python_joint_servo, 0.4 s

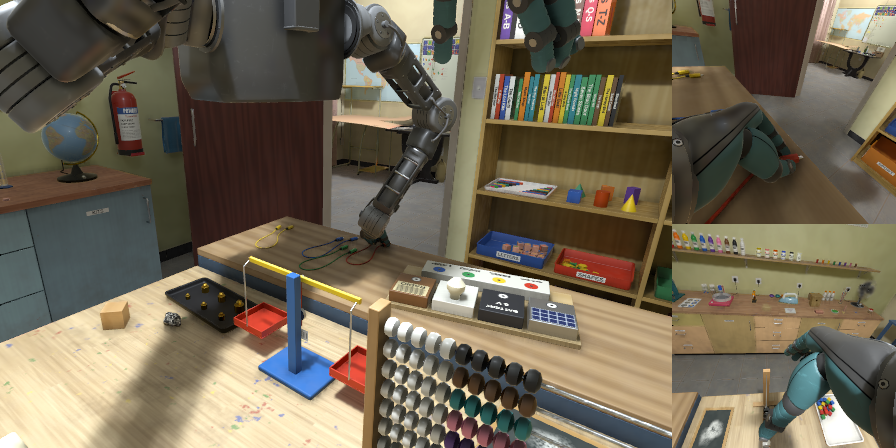R joints 59 46 -36 105 -123 82 -120, 616 -204 565, 10 44 -89, 98 -19 1, 96, tips 15 -12 123, 21 106 124, 4 106 125, -13 107 122. L joints 13 57 -109 95 -143 79 86, -62 479 13, 8 66 -75, 99 -14 -1, 0, tips 17 -35 124, 16 -57 126, 6 -44 66, -10 -41 58. Torso joints 570. Base. Camera 801 -549 539, -69 64 -33, 68 74 2
right.servo_j([1.036, 0.800, -0.629, 1.828, -2.145, 1.427, -2.099])
right.gripper.move(0.096)
right.move_thumb(0.015, -0.012, 0.123)
right.move_index(0.021, 0.106, 0.124)
right.move_middle(0.004, 0.106, 0.125)
right.move_ring(-0.013, 0.107, 0.122)
left.servo_j([0.221, 0.998, -1.902, 1.658, -2.494, 1.376, 1.499])
left.gripper.move(0.000)
left.move_thumb(0.017, -0.035, 0.124)
left.move_index(0.016, -0.057, 0.126)
left.move_middle(0.006, -0.044, 0.066)
left.move_ring(-0.010, -0.041, 0.058)
torso.move(0.570)
base.move(0.000, 0.000, 0.000)

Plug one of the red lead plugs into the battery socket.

left.servo_j([0.227, 1.014, -1.901, 1.682, -2.502, 1.382, 1.501])
left.move_thumb(0.016, -0.052, 0.118)
left.move_index(0.019, -0.039, 0.119)
left.move_middle(0.006, -0.045, 0.063)
left.move_ring(-0.010, -0.042, 0.056)
